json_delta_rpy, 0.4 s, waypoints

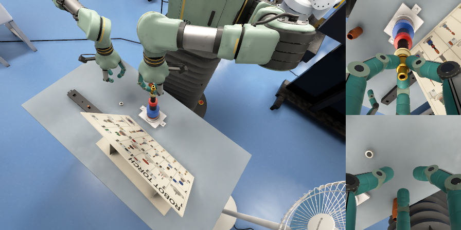R 393 -258 129, 0 0 -100, -99 -13 0, 30, tips 0 -23 146, 20 12 147, -19 11 147. L 443 -36 245, 0 0 -100, 60 80 0, 11, tips 0 12 146, 12 -7 146, -13 -8 145. Base. Camera 746 103 744, -43 -6 -90, -39 91 12

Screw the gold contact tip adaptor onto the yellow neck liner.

{"right": {"position": {"x": 0.1, "y": 0.1, "z": 0.0}, "thumb": {"thumb_x": 0.0, "thumb_y": 0.1, "thumb_z": 0.0}, "index": {"index_x": -0.4, "index_y": -0.4, "index_z": 0.2}, "middle": {"middle_x": -0.3, "middle_y": 0.3, "middle_z": 0.1}}, "left": {"position": {"x": 0.9, "y": -1.6, "z": -0.3}, "rotation": {"roll": 0.0, "pitch": 0.1, "yaw": -63.4}, "grip": 0.00, "thumb": {"thumb_x": -1.0, "thumb_y": -11.4, "thumb_z": -6.2}, "index": {"index_x": -15.3, "index_y": 10.4, "index_z": -10.0}, "middle": {"middle_x": 17.7, "middle_y": 8.5, "middle_z": -10.6}}, "base": {"forward": 0.0, "left": 0.1, "turn_left": 0.0}}
